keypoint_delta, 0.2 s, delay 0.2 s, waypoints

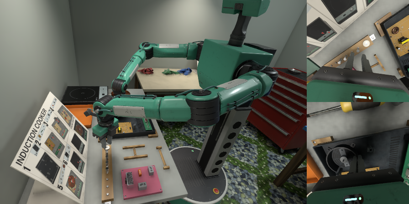R -150 624 860, 0 100 -1, 97 0 24, 3. L -149 566 543, 0 100 0, 51 0 86, 24. Base. Camera 661, 6 50 86, 99 -12 0

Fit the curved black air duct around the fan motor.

R501502500488500497510500501 L499500500502499501502500502 B500500500
